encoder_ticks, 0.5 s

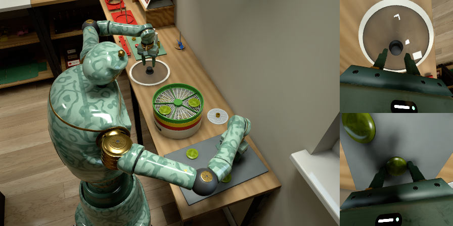R joints 89 41 -81 85 117 -109 52, 565 -245 26, 0 1 -100, -45 89 1, 61. L joints 128 89 -120 116 -124 106 -132, 392 448 66, 0 0 -100, -81 59 0, 46. Torso joints 267. Base. Camera 78 -827 1107, 22 63 -75, 94 -33 0
3059,2516,1125,3020,3375,805,2641,61,3502,3058,686,3368,637,3251,542,46,267,0,0,2048

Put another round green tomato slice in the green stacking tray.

3070,2518,1124,3028,3386,795,2649,54,3502,3059,686,3368,637,3251,542,46,267,0,0,2048
